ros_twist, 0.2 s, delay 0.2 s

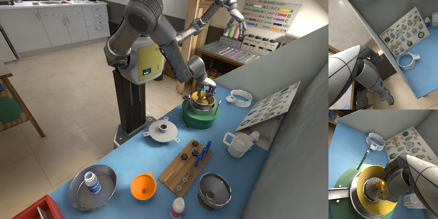R 511 58 950, 0 -1 -100, 55 84 -1, 34, tips 14 25 134, 26 75 135, 7 76 135, -11 44 71. L 386 554 1196, 0 0 -100, -100 0 0, 104, tips 9 10 133, 25 -112 135, 7 -113 135, -11 -113 131. Base. Camera 811 -669 1464, -48 59 -65, 74 67 7

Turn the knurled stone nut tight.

right_twist: {linear: {x: -0.006, y: 0.001, z: 0.001}, angular: {x: 0.01, y: -0.02, z: 2.13}}
right_gripper: {position: 0.034}
right_thumb: {thumb_x: 0.000, thumb_y: 0.000, thumb_z: 0.000}
right_index: {index_x: 0.000, index_y: 0.000, index_z: 0.000}
right_middle: {middle_x: 0.000, middle_y: 0.000, middle_z: 0.000}
right_ring: {ring_x: 0.000, ring_y: 0.000, ring_z: 0.000}
left_twist: {linear: {x: 0.000, y: 0.002, z: -0.001}, angular: {x: 0.00, y: 0.00, z: 0.00}}
left_gripper: {position: 0.104}
left_thumb: {thumb_x: 0.000, thumb_y: 0.000, thumb_z: 0.000}
left_index: {index_x: 0.000, index_y: 0.000, index_z: 0.000}
left_middle: {middle_x: 0.000, middle_y: 0.000, middle_z: 0.000}
left_ring: {ring_x: 0.000, ring_y: 0.000, ring_z: 0.000}
cmd_vel: {linear: {x: 0.000, y: 0.000}, angular: {z: 0.00}}
